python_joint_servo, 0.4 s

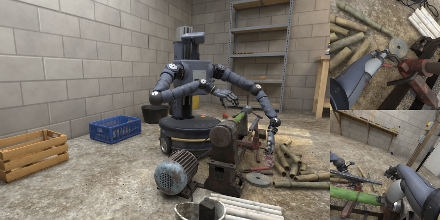R joints 48 42 -59 129 31 -57 61, 478 -9 466, 15 46 -87, 87 35 34, 67, tips 15 6 124, 21 88 126, 4 88 125, -12 89 122, -27 91 108. L joints 57 43 -102 55 140 -41 6, 515 245 152, -42 -72 -55, -79 -1 61, 0, tips 65 -95 80, 25 -97 107, 5 -84 111, -13 -78 106, -31 -69 91. Torso joints 171. Base. Camera 1444 -947 679, -88 43 -19, 44 90 0
right.servo_j([0.837, 0.726, -1.029, 2.258, 0.550, -1.003, 1.073])
right.gripper.move(0.067)
right.move_thumb(0.015, 0.006, 0.124)
right.move_index(0.021, 0.088, 0.126)
right.move_middle(0.004, 0.088, 0.125)
right.move_ring(-0.012, 0.089, 0.122)
right.move_little(-0.027, 0.091, 0.108)
left.servo_j([0.987, 0.751, -1.780, 0.961, 2.450, -0.709, 0.106])
left.gripper.move(0.000)
left.move_thumb(0.065, -0.095, 0.080)
left.move_index(0.025, -0.097, 0.107)
left.move_middle(0.005, -0.084, 0.111)
left.move_ring(-0.013, -0.078, 0.106)
left.move_little(-0.031, -0.069, 0.091)
torso.move(0.171)
base.move(0.000, 0.000, 0.000)

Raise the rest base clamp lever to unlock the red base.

right.servo_j([0.831, 0.730, -1.028, 2.264, 0.541, -1.000, 1.076])
left.servo_j([1.003, 0.828, -1.791, 1.071, 2.423, -0.600, 0.140])
left.move_thumb(0.065, -0.096, 0.080)
left.move_index(0.022, -0.066, 0.100)
left.move_middle(0.004, -0.084, 0.111)
left.move_little(-0.032, -0.069, 0.091)
torso.move(0.172)
base.move(0.000, 0.000, 0.002)
